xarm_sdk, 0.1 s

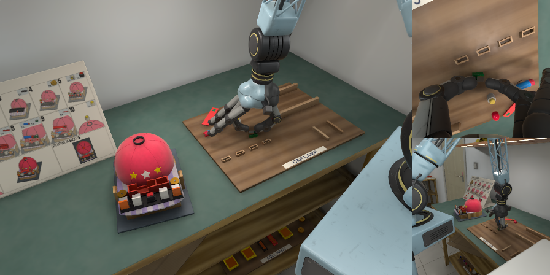R 545 -138 31, 9 10 -99, 66 74 13, 15, tips 0 -20 157, 30 125 157, 0 18 160, -30 119 162. Camera 76 481 656, 56 -52 -64, -71 -70 -6
arm.set_servo_cartesian([545.2, -137.9, 31.2, 172.3, 0.0, 138.5])
arm.set_gripper_position(85)
arm.move_thumb(0.0, -20.4, 157.5)
arm.move_index(30.3, 124.8, 156.7)
arm.move_middle(0.0, 18.2, 159.7)
arm.move_ring(-30.3, 118.7, 162.2)

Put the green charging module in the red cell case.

arm.set_servo_cartesian([545.2, -137.9, 24.0, 172.2, 0.2, 138.5])
arm.set_gripper_position(84)
arm.move_thumb(0.0, -20.3, 157.5)
arm.move_index(30.3, 124.6, 157.5)
arm.move_middle(0.0, 17.6, 159.5)
arm.move_ring(-30.3, 124.3, 156.5)
